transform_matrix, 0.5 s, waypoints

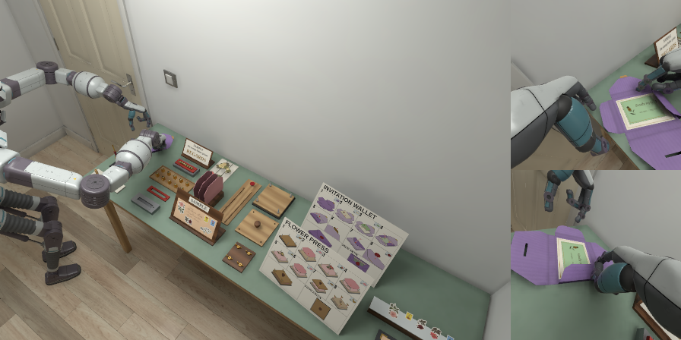R 817 -78 12, 1 0 -100, 62 78 1, 0, tips 44 96 117, 40 136 150, 7 50 81. L 772 158 50, -7 -36 -93, -99 -8 11, 50, tips 22 -6 153, 22 -97 154, 9 -54 93. Base. Camera 576 -1624 1466, 34 59 -73, 89 -46 4
right matrix: -0.781 0.625 0.010 0.817 0.625 0.781 0.005 -0.078 -0.005 0.010 -1.000 0.012; gripper: 0.000; thumb: 0.044 0.096 0.117; index: 0.040 0.136 0.150; middle: 0.007 0.050 0.081
left matrix: 0.111 -0.991 -0.071 0.772 -0.931 -0.079 -0.358 0.158 0.349 0.106 -0.931 0.050; gripper: 0.050; thumb: 0.022 -0.006 0.153; index: 0.022 -0.097 0.154; middle: 0.009 -0.054 0.093
base: 0.000 0.000 0.000

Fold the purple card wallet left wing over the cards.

right matrix: -0.781 0.625 -0.001 0.816 0.625 0.781 -0.012 -0.078 -0.006 -0.010 -1.000 0.008; index: 0.040 0.135 0.150; middle: 0.007 0.049 0.081
left matrix: 0.120 -0.990 -0.075 0.773 -0.930 -0.086 -0.358 0.159 0.348 0.113 -0.931 0.041; gripper: 0.034; thumb: 0.022 -0.017 0.153; index: 0.022 -0.092 0.154
